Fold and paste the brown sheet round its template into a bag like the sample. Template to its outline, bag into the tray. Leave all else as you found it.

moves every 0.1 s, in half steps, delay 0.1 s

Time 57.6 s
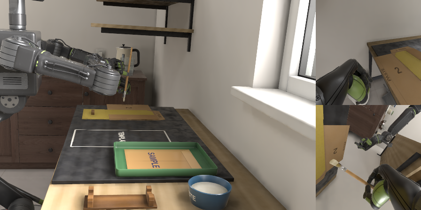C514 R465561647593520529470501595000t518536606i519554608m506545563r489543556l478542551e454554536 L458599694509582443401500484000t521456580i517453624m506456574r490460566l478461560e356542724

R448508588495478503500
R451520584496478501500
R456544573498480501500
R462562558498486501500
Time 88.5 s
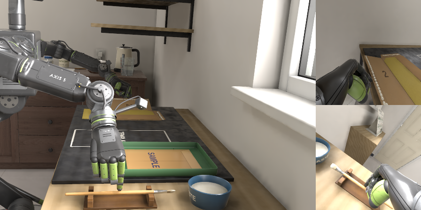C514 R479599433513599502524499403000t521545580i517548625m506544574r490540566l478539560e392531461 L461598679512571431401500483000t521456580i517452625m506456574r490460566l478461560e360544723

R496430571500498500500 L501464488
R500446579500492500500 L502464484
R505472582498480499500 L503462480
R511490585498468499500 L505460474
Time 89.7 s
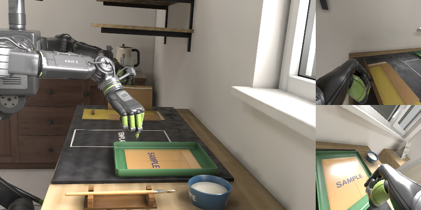C514 R485586493515599504574492433000t521545580i517548625m506544574r490540566l478539560e395532461 L465579656511575435401503486000t521456580i517452625m506456574r490460566l478461560e368536722

R515500607497462497500 L513500441520508495500e552490485
R515500607497462497500 L513506441520508495500
R515500607497464497500 L512512445520506495500
R515498607497464497500 L512514447520506493500
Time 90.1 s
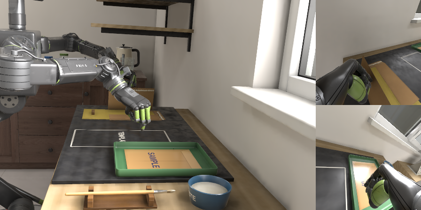C514 R488586516515599506590488457000t521545580i517548625m506544574r490540566l478539560e405540464 L468580643511584447401508493000t521456580i517452625m506456574r490460566l478461560e379534719

R513500607496462499500 L511524451520508493500
R513500607499462498500 L512528455520508495500
R513500607499462498500e557526542 L513534460520508495500
R513500607497464497500 L514536462520508495500e552506468
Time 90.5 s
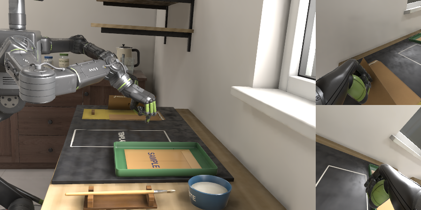C514 R492587539515599508598486484000t521545580i517548625m506544574r490540566l478539560e418549472 L471586633512591459401513500000t521456580i517452625m506456574r490460566l478461560e391535713

R513500607497464497500 L512540468520508493500
R513500607497462497500 L511544472520508493500
R511502600497462497500 L507550479518506496500
R511500594497462497500 L505548487511504497500
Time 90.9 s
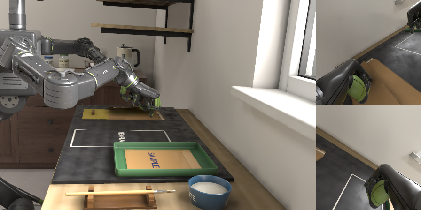C514 R495587562515599509598484512000t521545580i517548625m506544574r490540566l478539560e431554483 L474596627514595472402517508000t521456580i517452625m506456574r490460566l478461560e401538707

R508504587497464497500 L495532517
R506506586499468498500 L486512552502500499500
R506510597499472498500 L483500572e453486537
R506514603499476498500 L481500572e449482538
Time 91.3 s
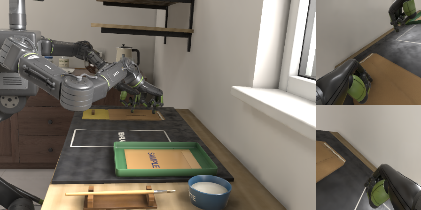C514 R497588579514599510592484535000t521545580i517548625m506544574r490540566l478539560e439558494 L474602631515596476402517510000t521456580i517452625m506456574r490460566l478461560e400542707

R505520607499476498500 L482502568
R504524604499476498500e532512576 L484502560
R502526604499474498500 L490504547
R502526602499472498500 L493510535
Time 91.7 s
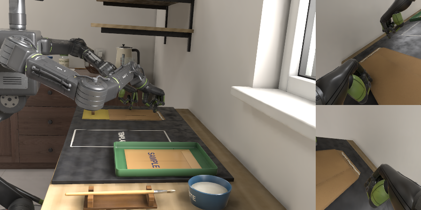C514 R498593604513599511583483553000t521545580i517548625m506544574r490540566l478539560e447561510 L470602647515596476402518510000t521456580i517452625m506456574r490460566l478461560e389539714

R500526601497472497500 L494518521
R501526598497474497500 L496528509
R502516565499482498500 L495530503i499500500
hold
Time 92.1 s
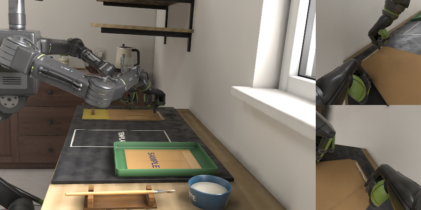C514 R498599626512599511570484569000t521545580i517548625m506544574r490540566l478539560e451563528 L471602650517595475403520510000t521456580i518454624m506456574r490460566l478461560e386540716

R502500499 Li499498501
hold
Li499497501
R500498500
hold
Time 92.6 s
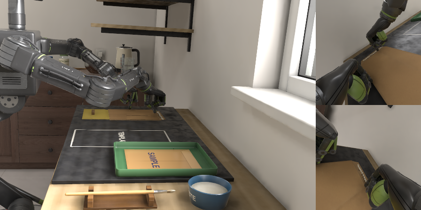C514 R499599626512599512569483570000t521545580i517548625m506544574r490540566l478539560e451563531 L470602650517595475403520510000t521456580i518454624m506456574r490460566l478461560e386540716

R502500501 Li499496501
hold
hold
hold
R501512498
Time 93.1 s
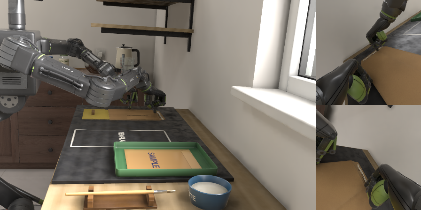C514 R499599626512599512569483570000t521545580i517548625m506544574r490540566l478539560e451563531 L470603650517595475403520510000t521456580i518454624m506456574r490460566l478461560e386540716

R501524496500502500500 Li499495502
R501528496
R499522498
R497524497e499504498 Li499495502
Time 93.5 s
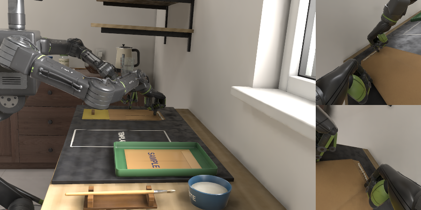C514 R499602626513598512570482569000t521545580i517547624m506544574r490540566l478539560e451565531 L470602650517595475403520510000t521456580i517453624m506456574r490460566l478461560e386540716

hold
Li499495501
Li499496501
Li499497501
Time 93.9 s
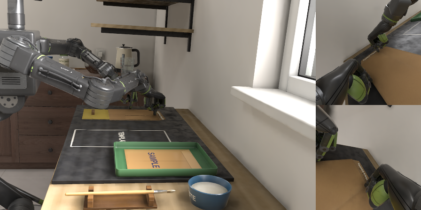C514 R499602626514598513570481569000t521545580i517548625m506544574r490540566l478539560e451564530 L470602650517595476403520510000t521456580i517452624m506456574r490460566l478461560e386540716

Li499497501
R490524497 Li499497501
R470524494 Li499498501
R453526492 Li499497501
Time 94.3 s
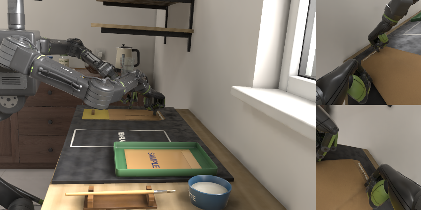C514 R498602626514598513570481569000t521545580i517551626m506544574r490540566l478539560e451564530 L470602650517595476403520510000t521456580i517453624m506456574r490460566l478461560e386540716

R442526493i501496499 Li499498501
R440524493i501493498 Li498495502
R442524491i502490498 Li498494502
R443524489
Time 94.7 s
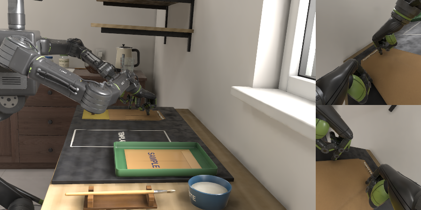C514 R489602624515598513570480569000t521545580i515559627m506544574r490540566l478539560e449567526 L470602650517595475403520510000t521456580i517453624m506456574r490460566l478461560e386540716

R443524489i502487497
R443526489i503484496
R443524489i503482495
R443526489i503483495
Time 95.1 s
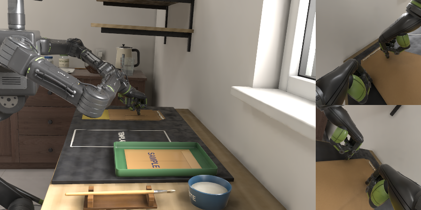C514 R478602623515598514570480569000t521545580i515558627m506543574r490540566l478539560e447570522 L470602650517595475403520510000t521456580i517453624m506456574r490460566l478461560e386540716

R443526489i503482495
R441526489i503481494
R441526489i503482494
R441526489i503482493
